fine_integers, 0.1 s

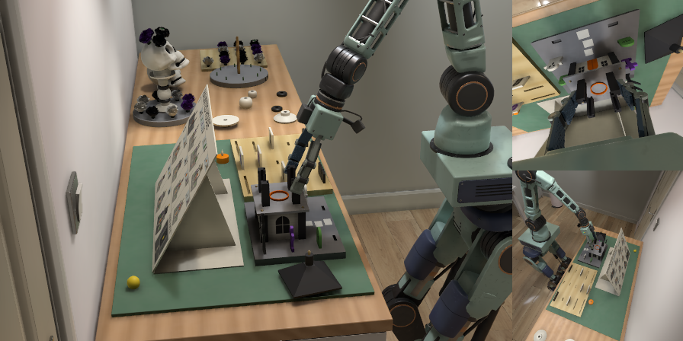R 453 112 154, 42 2 -91, -3 100 0, 85. Base. Camera 637 1653 918, -6 -90 -43, -100 8 -4
45265,11242,15431,-433,27123,130,8500,0,0,0

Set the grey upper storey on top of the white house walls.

45188,11177,14931,-418,27119,140,7401,-9,9,1
